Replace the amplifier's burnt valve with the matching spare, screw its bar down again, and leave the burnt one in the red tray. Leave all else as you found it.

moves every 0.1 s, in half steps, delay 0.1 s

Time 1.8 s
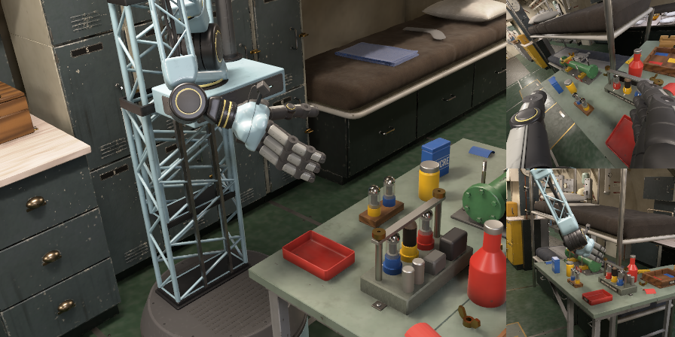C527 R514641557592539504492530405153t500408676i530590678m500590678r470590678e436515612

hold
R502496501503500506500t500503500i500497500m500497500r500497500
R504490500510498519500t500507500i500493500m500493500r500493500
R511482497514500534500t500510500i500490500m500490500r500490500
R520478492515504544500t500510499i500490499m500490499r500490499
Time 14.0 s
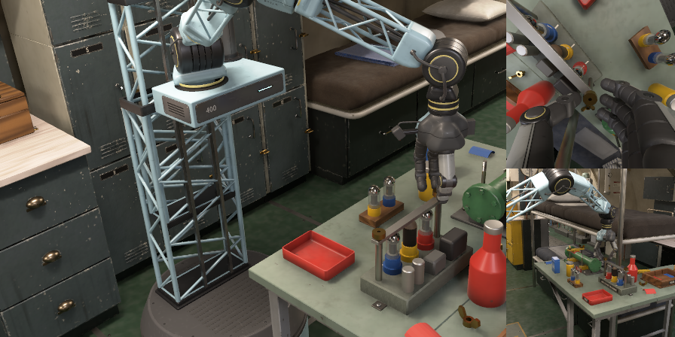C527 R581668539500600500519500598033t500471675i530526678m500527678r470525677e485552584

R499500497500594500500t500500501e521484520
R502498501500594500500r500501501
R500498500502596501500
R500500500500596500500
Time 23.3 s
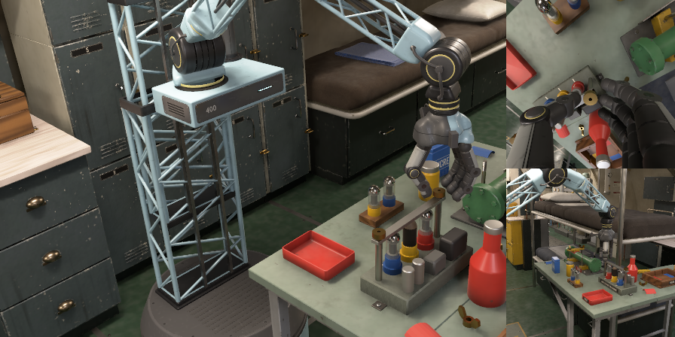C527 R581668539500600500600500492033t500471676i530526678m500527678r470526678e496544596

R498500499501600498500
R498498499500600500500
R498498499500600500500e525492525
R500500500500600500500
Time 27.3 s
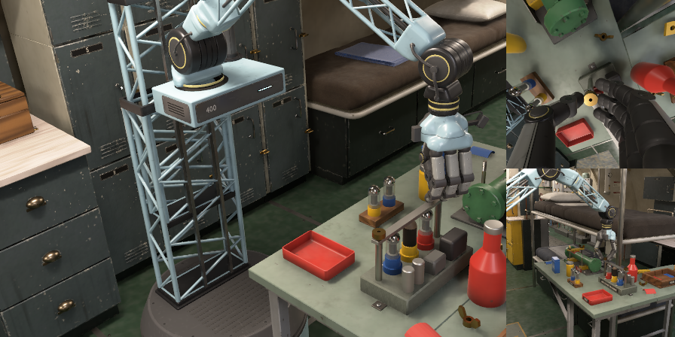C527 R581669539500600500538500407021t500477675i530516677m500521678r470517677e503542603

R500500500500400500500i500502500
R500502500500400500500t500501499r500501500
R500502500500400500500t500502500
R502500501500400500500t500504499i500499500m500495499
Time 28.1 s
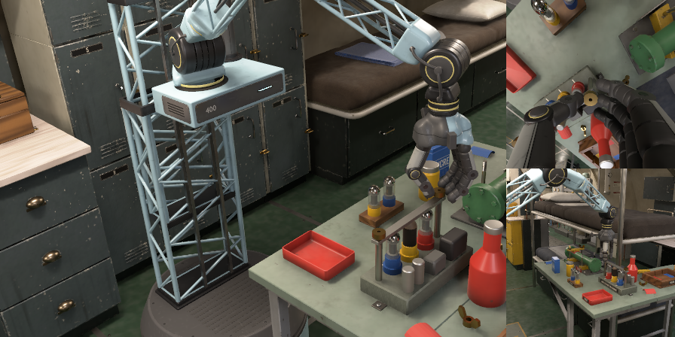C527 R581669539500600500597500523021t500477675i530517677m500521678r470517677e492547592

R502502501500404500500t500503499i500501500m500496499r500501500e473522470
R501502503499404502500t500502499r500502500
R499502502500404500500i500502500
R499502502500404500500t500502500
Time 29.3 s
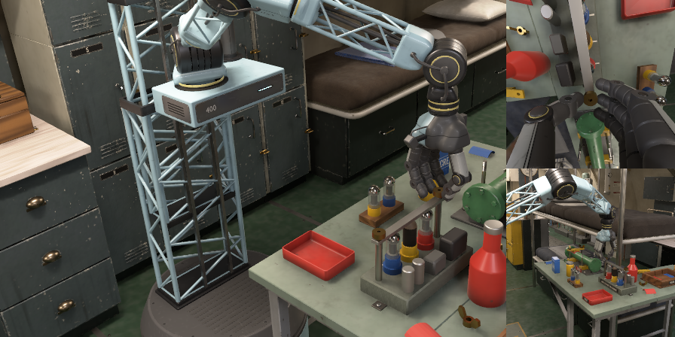C527 R581669539500600500435500576022t500476675i530517677m500521678r470518677e478561577

R499502502500446500500
Rt500505499i500499500m500495499r500499500
Rt500507498m500494498
Rt500508498i500498499
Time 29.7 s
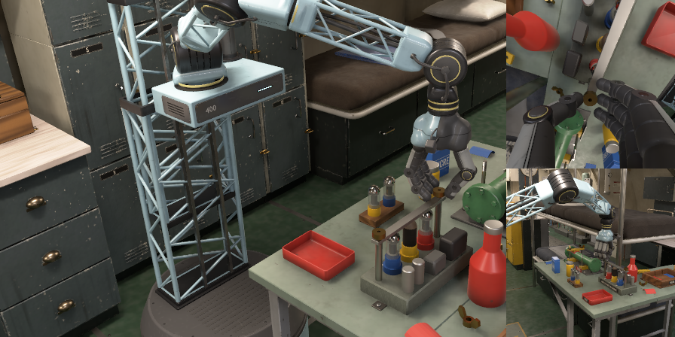C527 R581669539500600499414500552022t500476675i530517677m500521678r470517677e477562575

Rt500505499i500499500m500496499
R498500499500504500500t500501500i500501500m500499500
R497498501500514500500t500499500m500501500r500501500
R499498502502546501500t500499500i500502500r500502500
R500498500500574500500t500499500i500502500m500501500
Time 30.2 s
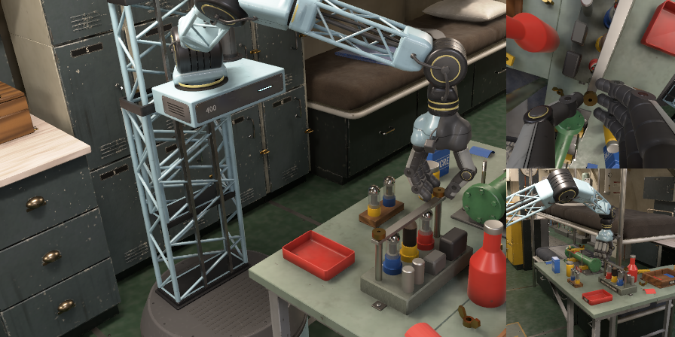C527 R581669539500600500418500558023t500475676i530517677m500521679r470517677e478561576

R503496499500590500500t500499500i500502500m500502500r500502500
R500496500500594500500t500497499i500504500m500504500r500504500e515476519
R500498500500596500500t500496499i500504500m500504500r500504500
R500500500500596500500
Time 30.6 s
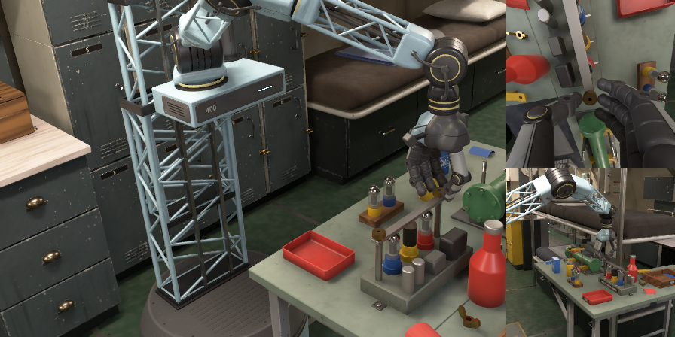C527 R581668539500600500469500595029t500473675i530520677m500524679r470521677e481556580

R502498501500594500500i500504501m500502500r500504501
R502498501500594500500t500501501i500504501
R501498498500594500500t500501501r500503501
R500500500500596500500r500502500e518484521
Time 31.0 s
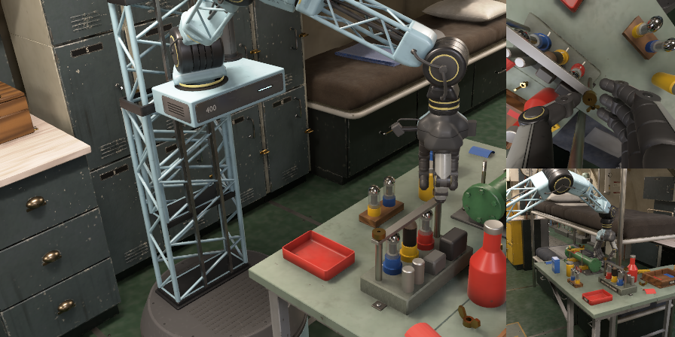C527 R581668539500600500535500594033t500471675i530525678m500527679r470525678e486551585

R500500500500596500500i500501500
R500500500500598500500
R500498500500598500500
R500498500500598500500
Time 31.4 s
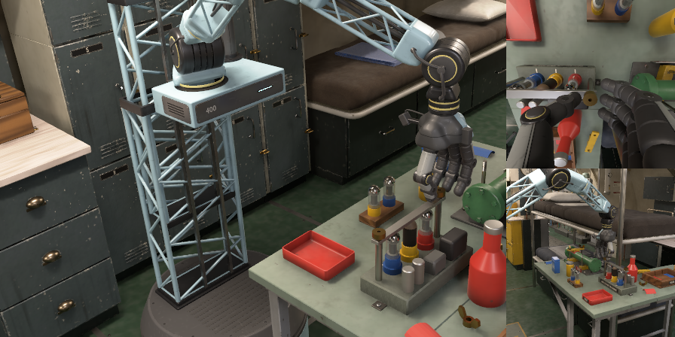C527 R581668539500600500587500550033t500471676i530526678m500527679r470526678e491548590

R498500499500598500500
R498500499500600500500
R500498500500598500500
R500498500500598500500
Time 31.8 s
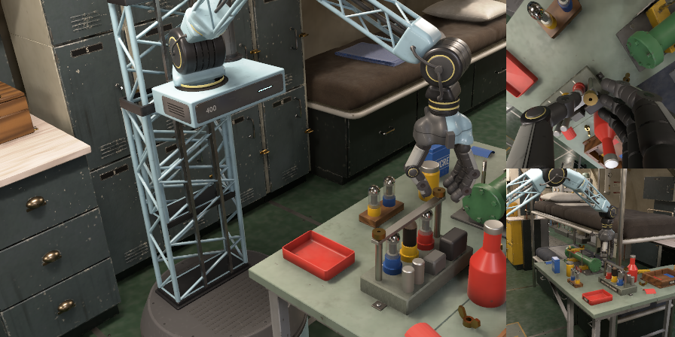C527 R581668539500600500600500490033t500471676i530526678m500527679r470526678e495545595

R500498500500598500500e522488523
R500498500500598500500
R498498499500598500500
R498500499500600500500
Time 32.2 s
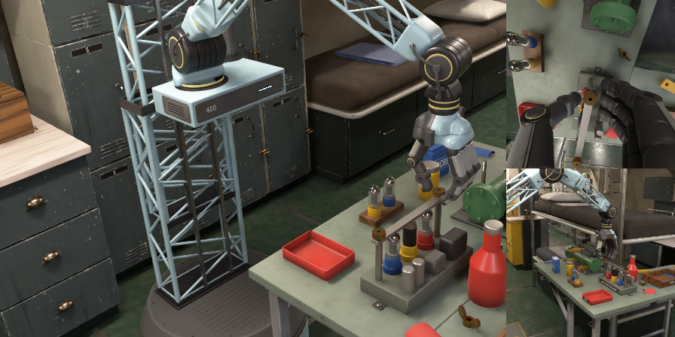C527 R581668539500600500563500423032t500471676i530526678m500527679r470526678e501542601

R499500502500600500500
R499500502500598500500
R500500500500598500500
R500500500500598500500
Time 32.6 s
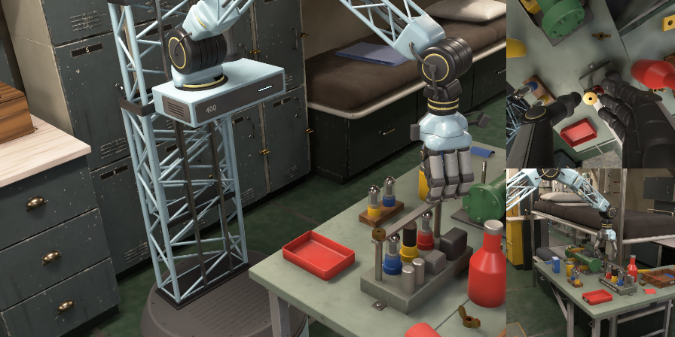C527 R580668539500600500507500400032t500471676i530526678m500527679r470526678e506541606

R500500500500598500500
R500498500500598500500
R500498500500598500500e523500526
R500500500500598500500
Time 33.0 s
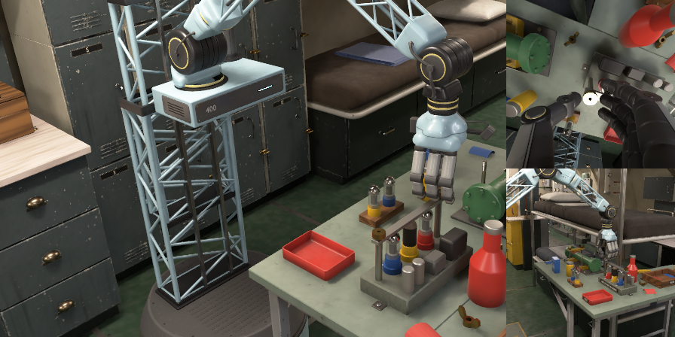C527 R580668539500600500434500425032t500471676i530526678m500527679r470526678e513540613

R497500501500598500500
R499502502500598500500
R499504502500598500500
R500506500500588500500
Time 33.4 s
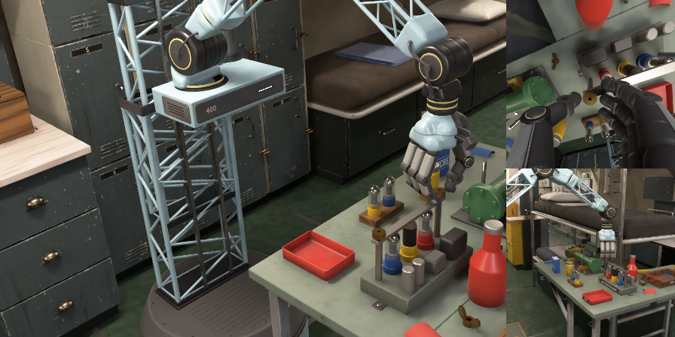C527 R580668539500600500401500486032t500471676i530526678m500527679r470526678e519541619

R500504500500552500500
hold
hold
Rt500501500i500499500m500498499
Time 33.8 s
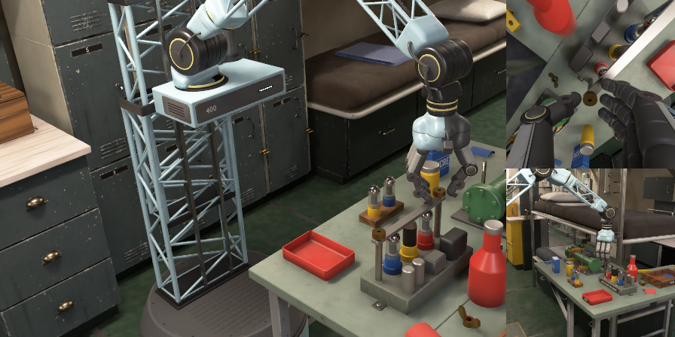C527 R580669539501600500402501518032t500471676i530526678m500527679r470526678e521542620

R500500500501496503500t500504500i500496500m500494499r500496500
R500500500500494500500t500505500i500495500m500494500r500495500
R500500500500486500500t500505500
R500500500500456500500t500501500i500500499m500501500r500501500
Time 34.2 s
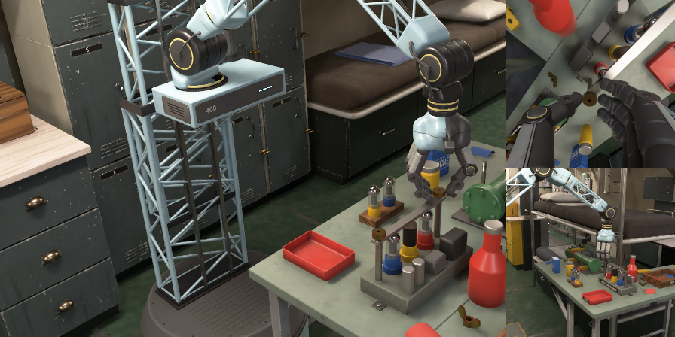C527 R580669539500600500401500514025t500474676i530522678m500522678r470523678e521542620

R500500500500422500500t500504498i500500499m500500499r500500499
R498500499500404500500t500506497i500499499m500498498r500499499
R498498499498400499500t500508498i500496500m500495499r500496500e465494468
R499498493498400499500t500507498r500497500
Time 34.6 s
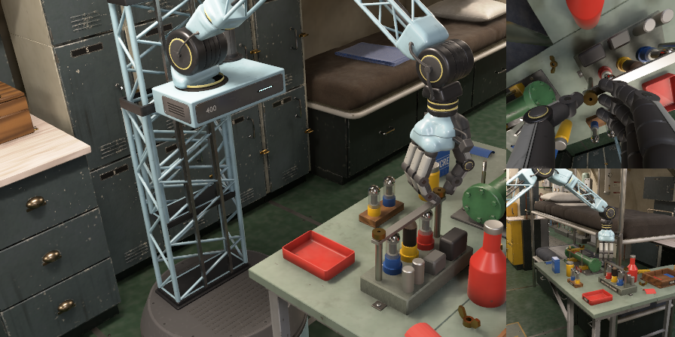C527 R580669539500600500408500462023t500476675i530521677m500523677r470522677e516541615

R498498495500400500500
R500498496500400500500m500495499
R500498496500402500500t500507498r500498499
R500498496498402499500m500494498
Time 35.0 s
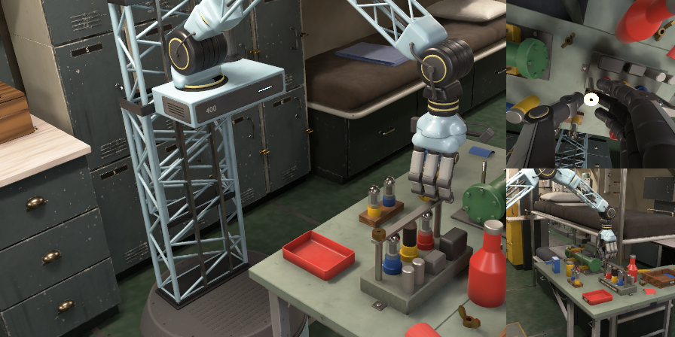C527 R580669539499600500455500411022t500477675i530518677m500522678r470520677e510541610

R502498496498402499500i500499500
R502498496501400498500
R502500496500400500500m500495499
R501500498500402500500e468506467
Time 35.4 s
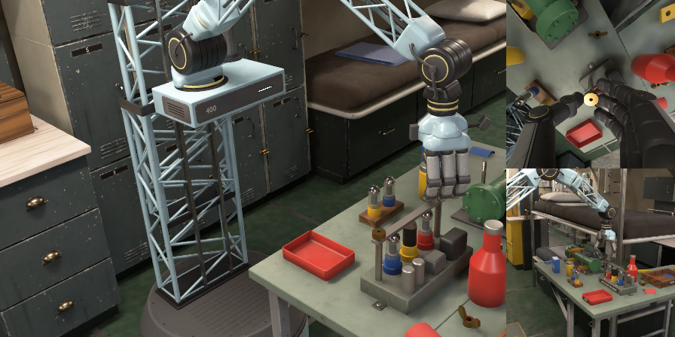C527 R580669539500600500515500401022t500477675i530518677m500522678r470518677e506541606

R503500499500402500500
R503500499501402498500m500494498
R503500499500400500500
R502500501500400500500
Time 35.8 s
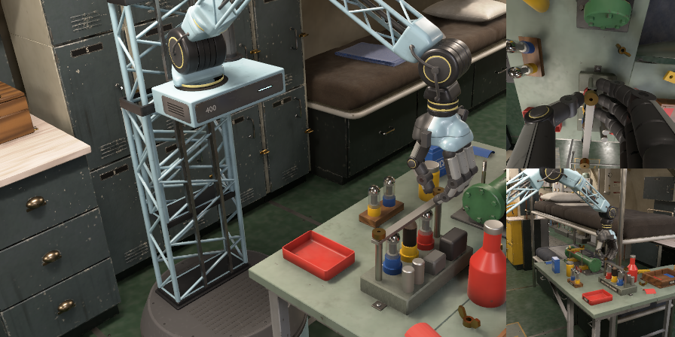C527 R580669539500600500581500441022t500477675i530517677m500522678r470518677e498543598

R504500502500400500500
R504500502500402500500
R504502502500402500500e471520469
R503502504500402500500
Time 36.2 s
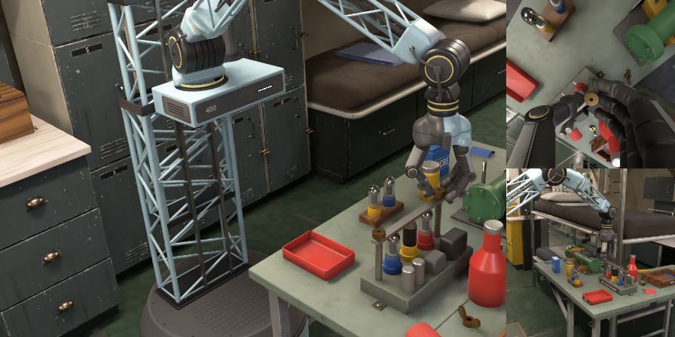C527 R581669538500600500600500507022t500477675i530517677m500522678r470518677e493546592

R503500504500400500500
R503502504500400500500
R501502503502402501500
R500502504502404501500
